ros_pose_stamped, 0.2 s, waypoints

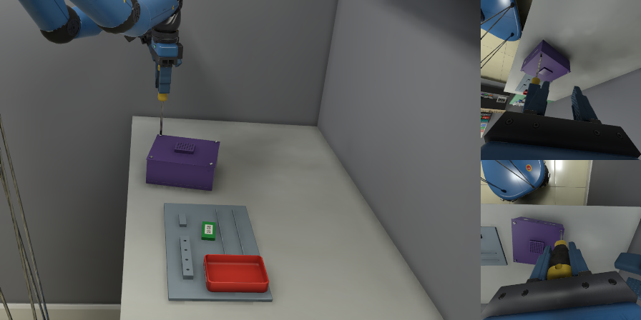R 527 240 217, 3 2 -100, 20 98 3, 32. L 586 331 251, 13 -59 -80, 99 8 11, 44. Base. Camera -184 -1237 735, 51 76 -40, 85 -51 11
right_pose: {position: {x: 0.5274, y: 0.2399, z: 0.2168}, orientation: {x: 0.103, y: 0.995, z: 0.013, w: 0.011}}
right_gripper: {position: 0.0317}
left_pose: {position: {x: 0.5861, y: 0.3306, z: 0.2505}, orientation: {x: 0.655, y: 0.684, z: -0.177, w: 0.266}}
left_gripper: {position: 0.0442}
base: {forward: 0.0000, left: 0.0000, turn_left: 0.000}

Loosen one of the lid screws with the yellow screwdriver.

right_pose: {position: {x: 0.5275, y: 0.2381, z: 0.2134}, orientation: {x: -0.155, y: 0.988, z: 0.007, w: 0.013}}
right_gripper: {position: 0.0000}
left_pose: {position: {x: 0.5866, y: 0.3309, z: 0.2502}, orientation: {x: 0.655, y: 0.684, z: -0.177, w: 0.266}}
base: {forward: 0.0001, left: 0.0000, turn_left: 0.000}
